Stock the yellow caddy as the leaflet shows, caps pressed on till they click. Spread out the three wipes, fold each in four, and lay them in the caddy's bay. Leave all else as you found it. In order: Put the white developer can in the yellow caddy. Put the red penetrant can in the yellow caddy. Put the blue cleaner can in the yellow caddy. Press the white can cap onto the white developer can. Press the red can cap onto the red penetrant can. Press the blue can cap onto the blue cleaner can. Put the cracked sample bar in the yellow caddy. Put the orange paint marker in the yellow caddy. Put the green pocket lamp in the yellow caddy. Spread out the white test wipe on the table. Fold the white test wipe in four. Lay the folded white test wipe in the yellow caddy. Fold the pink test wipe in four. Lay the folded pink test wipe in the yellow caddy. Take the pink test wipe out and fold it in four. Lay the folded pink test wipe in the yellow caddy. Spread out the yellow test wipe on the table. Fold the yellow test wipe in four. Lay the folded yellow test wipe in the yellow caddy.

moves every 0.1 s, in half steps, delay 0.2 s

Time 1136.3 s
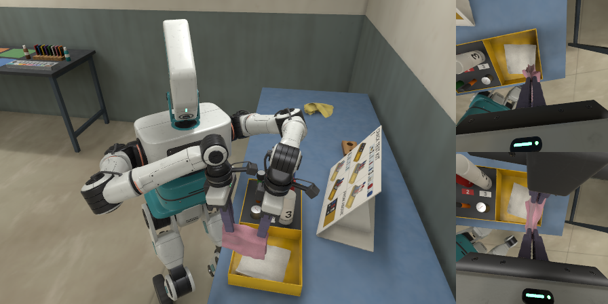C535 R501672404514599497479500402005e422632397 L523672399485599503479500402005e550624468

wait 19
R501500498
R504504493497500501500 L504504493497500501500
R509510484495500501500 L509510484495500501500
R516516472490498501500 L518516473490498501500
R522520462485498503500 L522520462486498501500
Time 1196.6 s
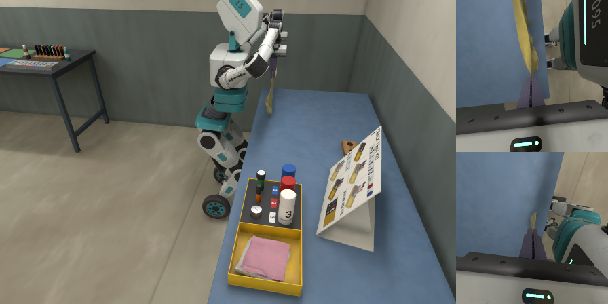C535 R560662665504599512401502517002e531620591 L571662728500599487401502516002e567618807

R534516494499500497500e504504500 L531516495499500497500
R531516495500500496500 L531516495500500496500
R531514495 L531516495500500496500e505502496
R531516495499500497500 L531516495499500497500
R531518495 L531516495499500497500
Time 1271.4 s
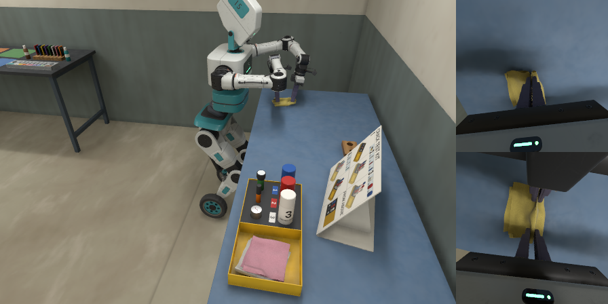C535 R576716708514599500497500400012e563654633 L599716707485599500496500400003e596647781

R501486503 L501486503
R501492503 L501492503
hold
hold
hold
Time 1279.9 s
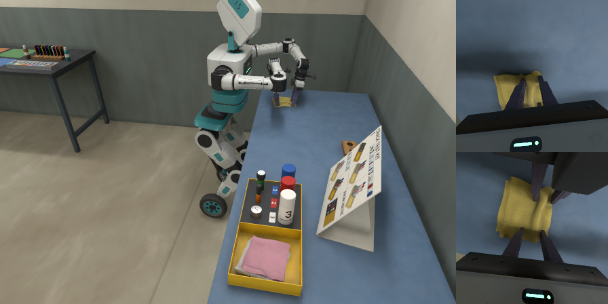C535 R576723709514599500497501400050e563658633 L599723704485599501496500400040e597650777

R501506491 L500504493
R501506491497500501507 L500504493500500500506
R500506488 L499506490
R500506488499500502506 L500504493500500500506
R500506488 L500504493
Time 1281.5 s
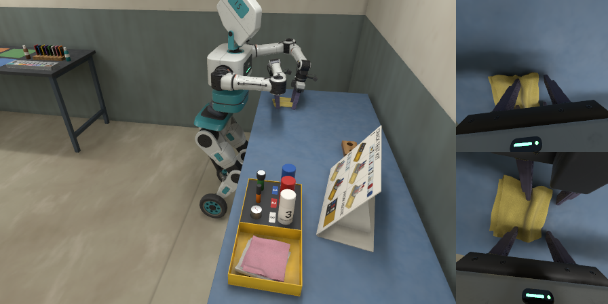C535 R576723704514599501497501400076e562658628 L599723699485599501496501400064e598650772

R500506496500500500494 L499506497500500500494
R500506496503500499487 L499508497504500500489
R499506497
R500506500500500500481 L500506500500500500483
R501506503 L501506503
R501506503497500501491 L500506504500500500479
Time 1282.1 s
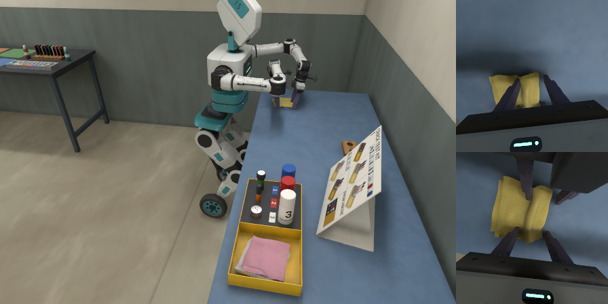C535 R576723704514599503497504400057e561658626 L599723699485599503496503400064e598649770

R501506505 L499506506
R501506505498500499495 L499506506500500500492
R500506507 L500506507502500501500
R501506505500500500493 L500506507502500501496
R500506507 L499506509
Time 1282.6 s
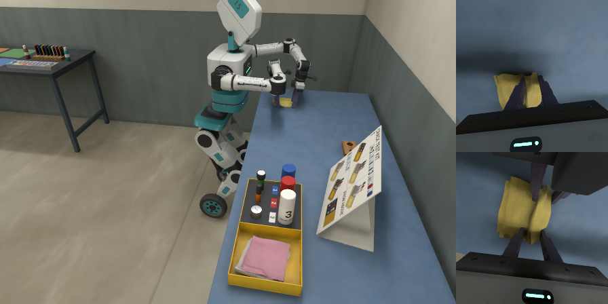C535 R576723705515599503497504400043e562658628 L599723700486599504497503400035e598649771

R501506505500500500494 L499506506500500500494
R502506508 L500506507
R501506505500500500493 L500506507502500501495
R500506507 L499506509
R500506507500500500494 L499506506502500501494
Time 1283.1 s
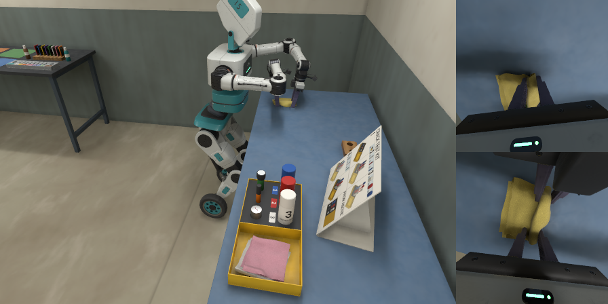C535 R576723707515599504497505400023e562659629 L599723702486599505497505400020e598649772

R502506508 L499506509
R500506507500500500493 L500506507502500501495
R500506507 L499506509
R499506509503500499493 L500506507502500501495
R499506509503500499493 L502506508502500501495
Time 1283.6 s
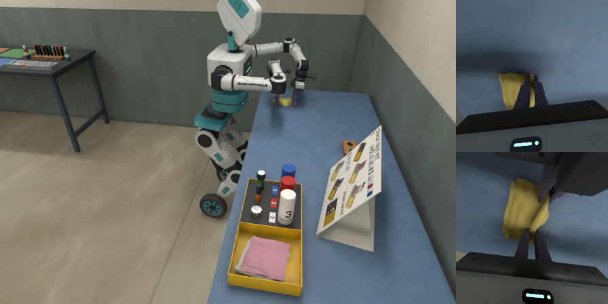C535 R576723709515599505497505400013e562659631 L599723703486599506497506400010e598649773

R499506509502500501494 L502506508
R499506509502498501494 L501506510
R498506511502498501494
R499506509 L500506507502500501490
R499506509 L500506507
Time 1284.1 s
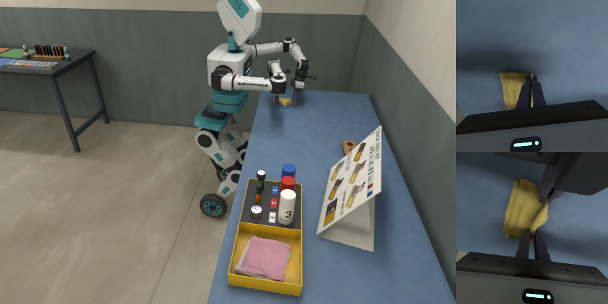C535 R576723711515599507497507400011e563659631 L599723705486599507496506400005e597649774

hold
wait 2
R499504502 L501504503
R499500502499500502500 L501500503
R499494502497500501500 L501494503498498499500
R498488503 L501488503
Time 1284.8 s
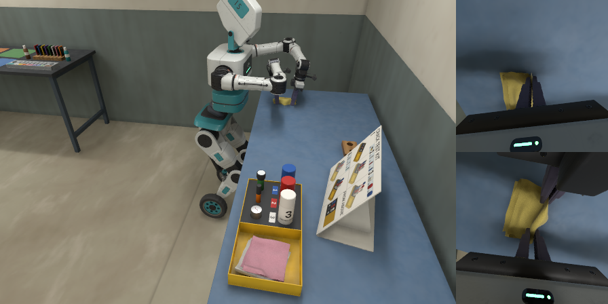C535 R576723712515599507497507400011e563659632 L599723706485599508496507400005e597649774

R500484504 L502482501497500501500
R501480503497500501500 L502478501
R500478504 L501478503497500501500
R499478506497500501500 L500476504496500500500
R500478504495500501500 L500476504496500500500
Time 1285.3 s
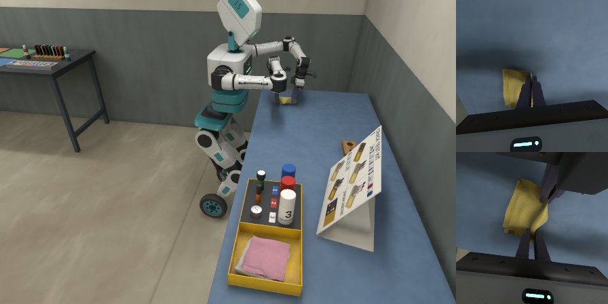C535 R576719712515599504497505400011e563656635 L599719706485599506497505400005e597647777

R500476504495500501500 L501476505495500501500
R501478505496500500500 L501480505
R500484504 L500484504497500501500
R500490504497500501500 L499488502497500501500
R501492503 L500492500
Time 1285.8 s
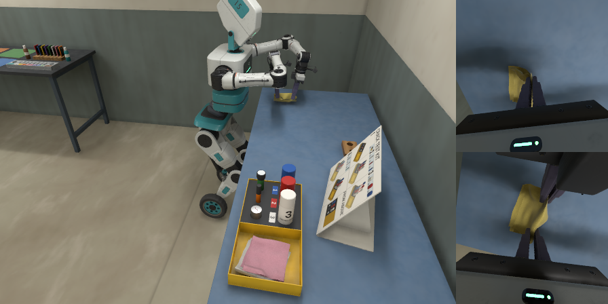C535 R576712714514599500497501400011e564652639 L599713708485599502497501400005e596645781

hold
hold
hold
hold
R500492500 L500492500
R498482499e500498500 L500482500
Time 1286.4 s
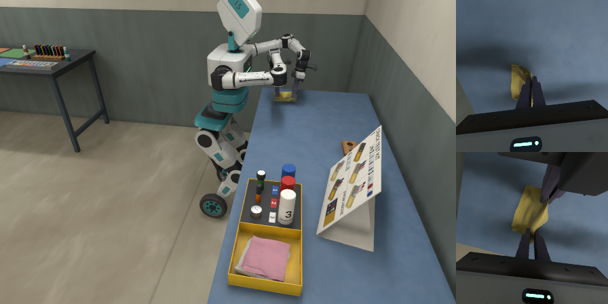C535 R576711714514599499497500400011e564651640 L599711708484599501497500400005e596645781

R498472499 L500472500
R500468500 L500466500
R500464500 L500464500
R500464500e496470500 L500464500
R500464500e492452502 L500464500
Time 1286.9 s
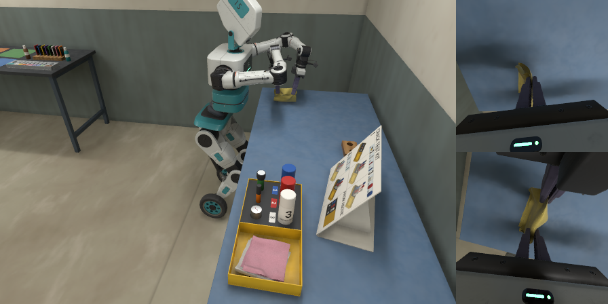C535 R576704714514599500497500400011e563648640 L599703708484599501497500400005e595641781

R500466500 L500466500
R500472500 L500472500
R500480500 L500482500
L500490500
hold
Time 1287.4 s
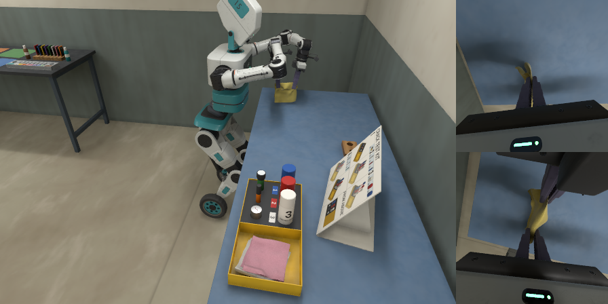C535 R576695714514599499497500400011e562640640 L599695708484599501497500400005e594638781

R500500500
hold
hold
hold
hold
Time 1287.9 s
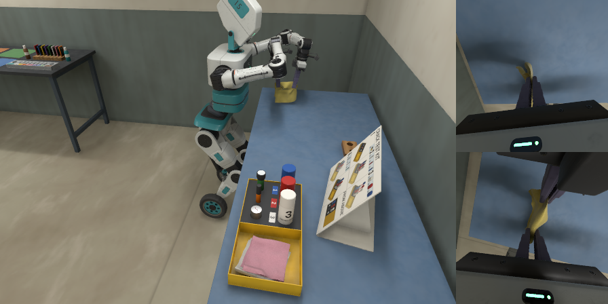C535 R576695714514599499497500400011e562640640 L599695708484599501497500400005e594638780

hold
hold
hold
hold
R503496495500498500500 L504496498500498500500
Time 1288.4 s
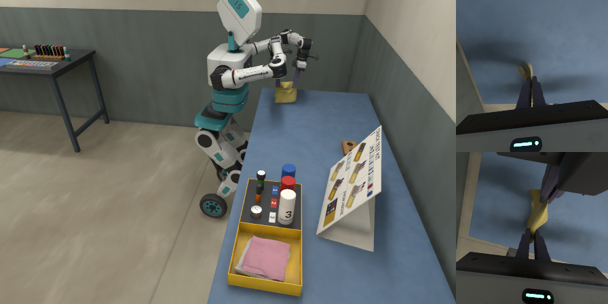C535 R576695714514599499497500400011e562640640 L599695708484599501497500400005e594638780

R506492490500496500500 L507492492500496500500
R510488483500492500500 L510488487500494500500
R511484477500490500500 L512484484498492499500
R515480470500488500500 L517480480498488499500
R518476464500486500500e488480465 L519476476500486500500
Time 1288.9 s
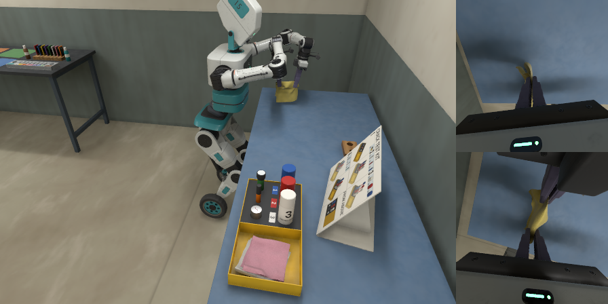C535 R578692710514599500502500400011e561639637 L601692706484599500501500400005e594636778

R519474463500486500500e483468462 L520474474500484500500
R520472461500486500500 L521474473500484500500
R520472461500484500500 L523474472500484500500
R521474459498484499500 L523474472500484500500
R521474457498484499500 L523474472499484497500
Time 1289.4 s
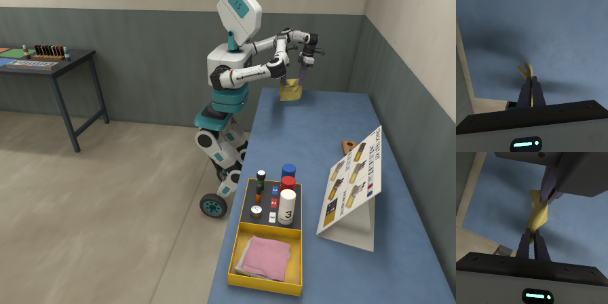C535 R583685700514599503516501401011e558635627 L607685698484599498516500401005e594633770

R522476458499484502500e482486467 L522474471499484497500
R523478456499484502500e479476469 L523476469500482500500
R525480457500484500500e482486471 L524480470500482500500
R524482459501484498500 L522484471500482500500
R523484456498482499500 L522486471498482499500
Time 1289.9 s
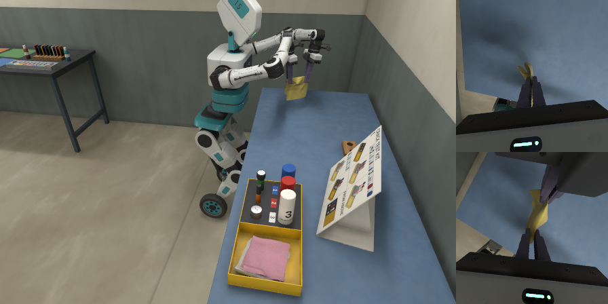C535 R590679688513599504531500405011e553632618 L613679690485599495532500405005e593630760

R525484457498482499500 L522484471498484499500
R525484457500484500500 L523484472501484498500
R524486459500484500500 L522486471501484498500
R522488462500486500500 L518488473498484499500
R517490471498488499500 L517490480498486499500
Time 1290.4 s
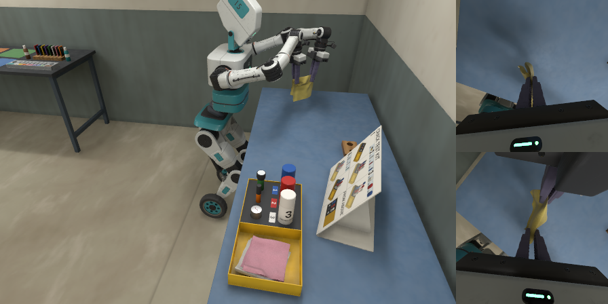C535 R596674676512599507547500412011e551633612 L619674682486599493546500411005e591628749

R513492478498492499500 L514492485500490500500
R509494484500494500500 L509494489500494500500
R505496491500496500500 L504498493
R502500497 L502500497501498498500
hold
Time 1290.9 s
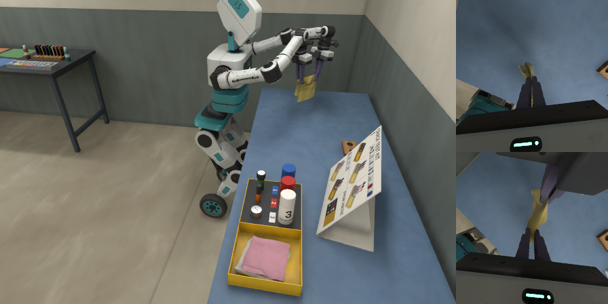C535 R600672671511599508554500416011e550634610 L622672678486599491553500415004e589628743

hold
hold
hold
hold
hold
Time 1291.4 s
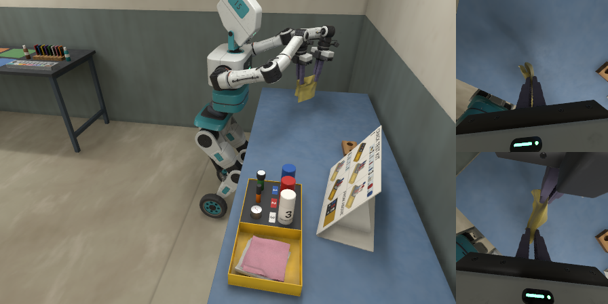C535 R600673671512599507554500416011e550634610 L622673678487599492554500416004e589628743

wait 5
B500500498
B500500493
B500500486
B500500478
R499500497 B500500472
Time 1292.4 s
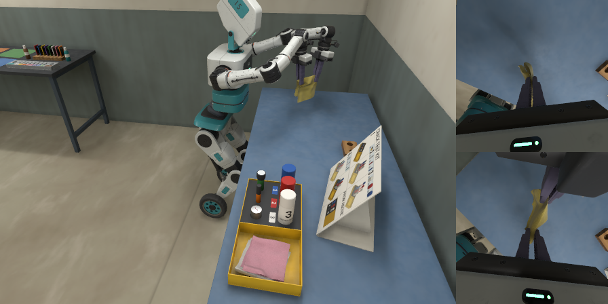C535 R599673668512599507552500414011e548634609 L621673676487599492552500414004e590628741

B500500466
B500500459
L499498497 B500500453
B500500448
B500500443
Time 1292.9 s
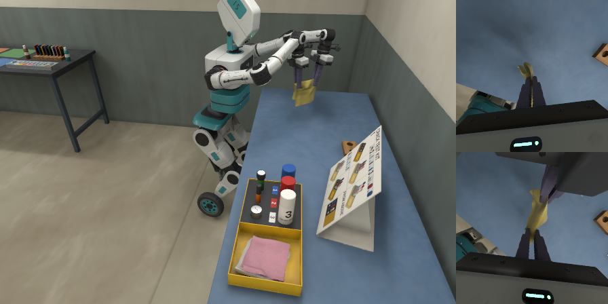C535 R592673653513599505539500408011e533634602 L615672657486599494539500408005e593628726

B500500438
R498500499 B500500434
B500500430
B500500426
B500500423
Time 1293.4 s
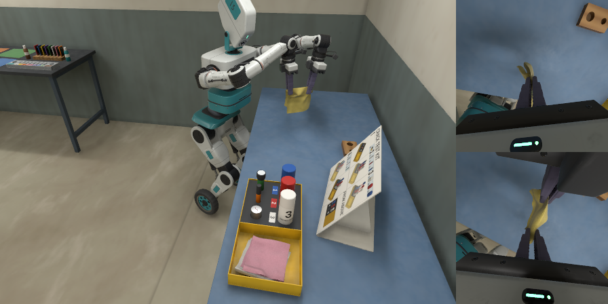C535 R575673631514599502516500401011e505634595 L599672629485599498516500401004e594628701

B500500421
L498500499 B500500420
B500500418
L500500500499502502500 B500500417
B500500417
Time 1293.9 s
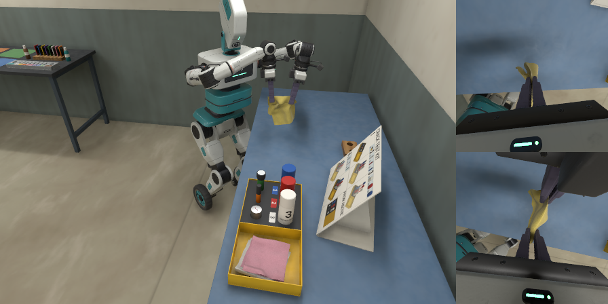C535 R548673609514599498485500401011e470634596 L569672600485599503485500401004e586628670

B500500418
B500500419
B500500420
B500500422
B500500425
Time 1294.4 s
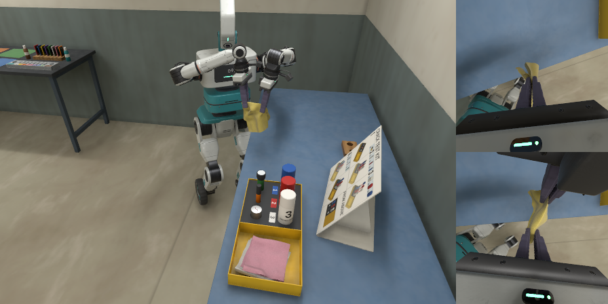C535 R513673597512599494455500411011e436634609 L531672582486599507455500411004e570628643

B500500428
B500500432
B500500436
B500500441
B500500446
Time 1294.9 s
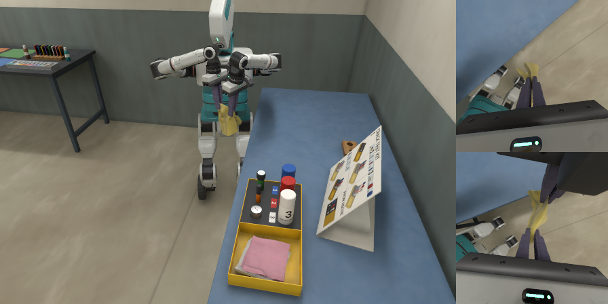C535 R482673595510599491433500426011e411634628 L496672576488599511432500426004e549628624

B500500451
B500500456
L503500499 B500500463
B500500469
R503500499 B500500476
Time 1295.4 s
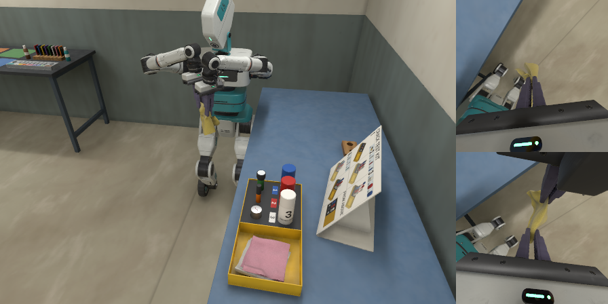C535 R462673599508599489420500439011e397634644 L471672578491599513420500440004e533628615

B500500482
R503500499 L503500499500498500500 B500500489
hold
B503500500
B509500500
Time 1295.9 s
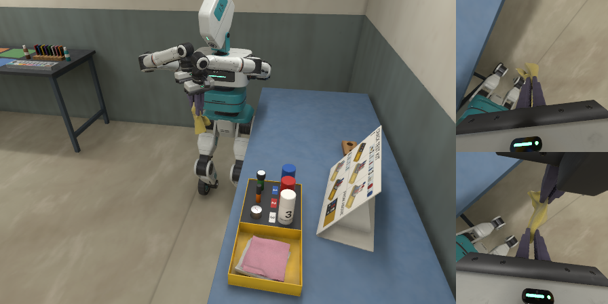C535 R456673601508599489417500444011e394634649 L464672579491599513417500444004e528628613

R498500499 B516500500
B523500500
B529500500
B534500500
B540500500
